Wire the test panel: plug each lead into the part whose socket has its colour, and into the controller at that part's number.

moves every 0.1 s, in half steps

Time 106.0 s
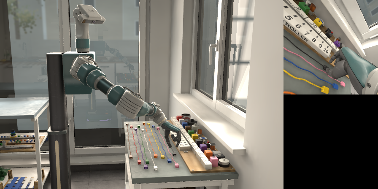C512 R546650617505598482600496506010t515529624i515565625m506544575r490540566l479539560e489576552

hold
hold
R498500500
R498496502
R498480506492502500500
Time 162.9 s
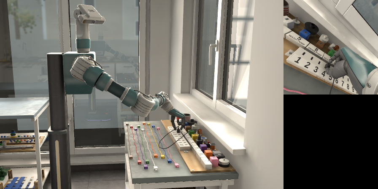C512 R560646678503600500600497506010t515529624i515565626m507544576r490541564l479539559e503588600

R498482500t500505500i501493499
R498492502500498500500t500502499i501496499
Rt500506498i501493498m500500498r500500499l500500499
R498500502t500502500i499500500m499500500r500500501l500500501
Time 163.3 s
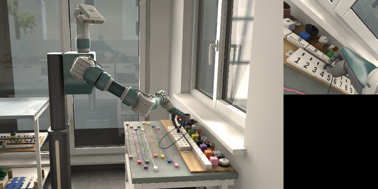C512 R560644678504600500600496508000t515536623i516556625m507543574r490540565l479539559e503588599

R498502502t500503499i500498499m499500500r501500500l500501500
R496506502t500507498i501493498m500500498r500500498l500501498
R496508500t500499501i500502501m501500500r500499500l501500500
R496510500m500500501r500500501l500499501
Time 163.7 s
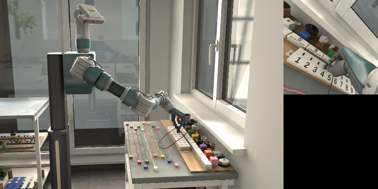C512 R560645678504600501600496508000t515537624i516556625m507543573r490540565l479539559e503588599

R498512500t500497501i499504501
R498516500t500497501
R496520498
R496524498i500502500
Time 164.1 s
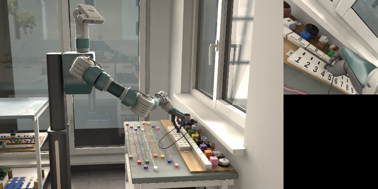C512 R560645678504600501600495509000t514538624i516559626m506544575r490540566l478539560e503588599

R496526496t501496501
hold
R498526496t501494502i500500501
Ri500499500
hold
R498524496t502493503
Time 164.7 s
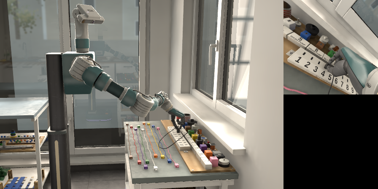C512 R560645678505600501600495509000t514538623i516560626m506544575r490540566l478539560e503589599

R498512498i500498500
R498502500t502488503i499501500
R498500502t502483501i499506499
Rt501483501
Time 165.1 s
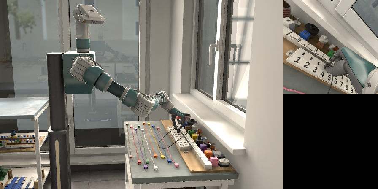C512 R560645678504600500600496508008t516529626i515560626m506544575r490540566l478539560e503588599

Rt500494499
Rt499504499
Rt499507499
R498494502
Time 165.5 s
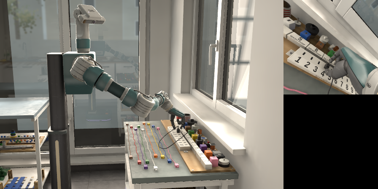C512 R560645678504600500600496508013t516526625i515565625m506544575r490540566l478539560e503588599

R496476504e508484500
R490454509502500500500e512478497
R477442523510500501500e508486496
R462444540520500503500e500500496
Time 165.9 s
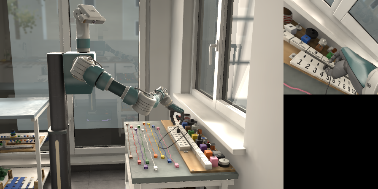C512 R558637680504600504600496508011t516528625i515565625m506544575r490540566l478539560e504586598

R451458551530502502500e494512496
R447478555534502502500
R447494553534500504500
R449504553536500504500
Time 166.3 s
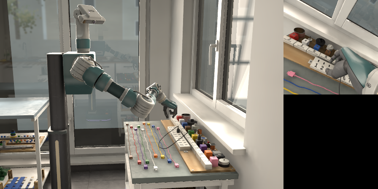C512 R548631692502596527600496506011t516528625i515565625m506544575r490540566l478539560e502590598

R449512553536500502500
R451520551536500502500
R455536547536500504500
R458552542536500504500e454552499
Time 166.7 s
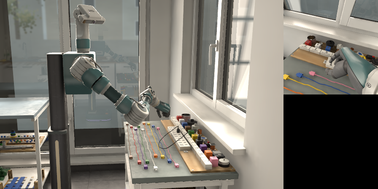C512 R538635704500586551600497505011t516528625i515565625m506544575r490540566l478539560e494601598

R470570532532500502500e450550497
R481580519526500501500e450548499
R488574509516500501500e460536502
R494554502e476520505
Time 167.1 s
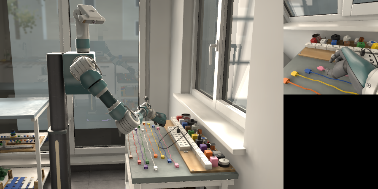C512 R533649708499576566600497504011t516528625i515565625m506544575r490540566l478539560e484611598

R498528500
hold
hold
hold
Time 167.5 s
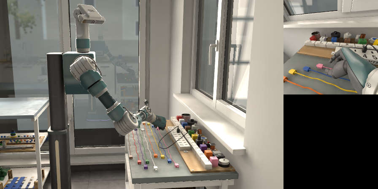C512 R533654708499575567600498504011t516528625i515565625m506544575r490540566l478539560e482612598

R499502520
R498506538
R497516546
R496528538
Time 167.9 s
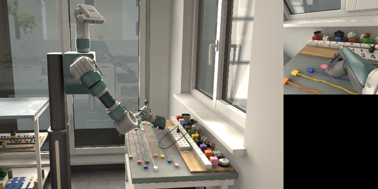C512 R533656714499575566600498505011t516528625i515565625m506544575r490540566l478539560e482612604

R495530522
R496526508e497502514
R498514502
R498506500
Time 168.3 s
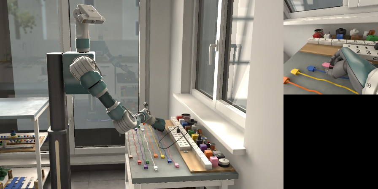C512 R532661717499575567600498505011t517528625i515565625m506544575r490540566l478539560e481613608

R498506500t497500500
Rt497502500i500499501
Rt497504500i500497501
Rt497505500i500496500
Rt498505500i501493500
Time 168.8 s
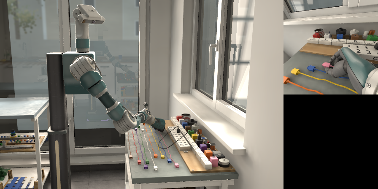C512 R532661717499574567600498505007t518531625i515563626m506544575r490540566l478539560e481613608

Rt498506500i501493500
Rt497503499i500497499
Rt498508497i501494497m500500498r500500499l501501499
Rt498513495i502489495m500500497r500500497l501500497
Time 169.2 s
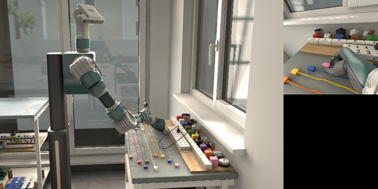C512 R532661717499574567600498505005t518532625i516560626m506544574r490540566l479539560e481613608

Rt498515495i502488496l501500497
Rt498514496m500500497r500500497l501500497
Rm500500497r500500497l501500497
Rm500500497
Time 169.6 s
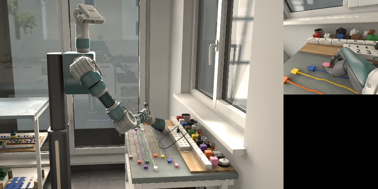C512 R532661718499575567600498505004t518533625i516560625m506544570r490540562l480539556e481613608

Rm500500497r500500497l500500498
R498500498t498515495i502487495m500500497r500500497l500500498
R498478498t498516495i502486495m500500497l500500498
R500450496498500498500m500500497r499501498l500501498
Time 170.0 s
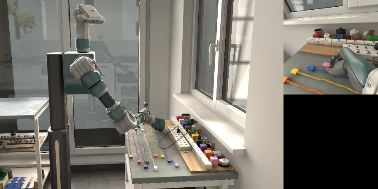C512 R532660717499575566600498504004t517533624i516560625m506544567r491540559l479539553e481613608

R501422488490500499500t500511497i502490497m500500497r499501498
R501410478480500499500t500507498i501494498m500500497e549458483
R502414464470498498500t501508498i501493498m500501498r500501499l500501499e557448483
R505428452464498498500t501510497i501491497r500502499e553446485
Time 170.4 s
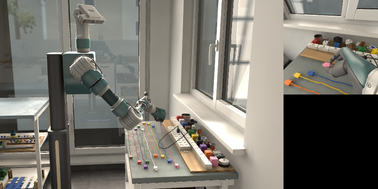C512 R533642712500583556600497505005t516533625i516561625m506545563r490541557l479540552e489606604

R509444443462500498500t501511497i501489497e545450485
R509458439462500498500t501513496i502488496l500501500e539454486
R511472437460498498500t501514495i502486495e533456486
R515478437460498498500t502516495i503485495e529458488
